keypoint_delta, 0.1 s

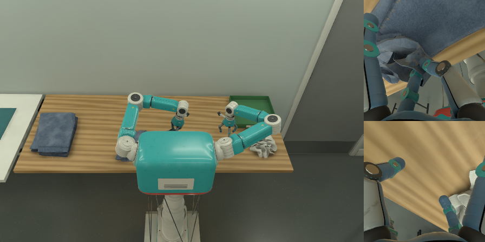R 374 1497 1397, 1 100 -1, 100 -1 3, 70, tips 0 -42 123, 95 0 110, 0 42 123, -92 0 113. L 15 1458 1352, -20 98 0, 98 20 3, 0, tips 0 0 123, 76 0 122, 0 -7 128, -75 0 122. Base. Camera 1643, 3 71 70, 100 -4 0

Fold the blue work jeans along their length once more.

R504500500496501501505501501t500500500i502500498m500500500r496500497 L522525500500501501500501501t500470471i501500500m500553445r500500500 B500500500
